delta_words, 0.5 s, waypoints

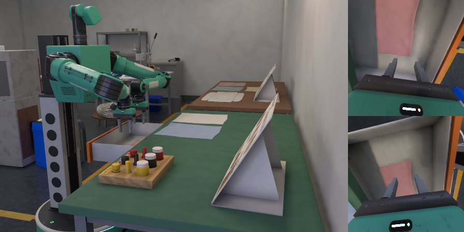R -267 452 1684, 1 100 0, -96 1 29, 47. L -214 451 1874, 0 100 0, -95 0 30, 48. Base. Camera 1250, 0 22 98, 100 2 0

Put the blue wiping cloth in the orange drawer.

R right 82 up 55 near 33 cw 1 L right 86 up 56 near 34 tipaway 0 B500500500
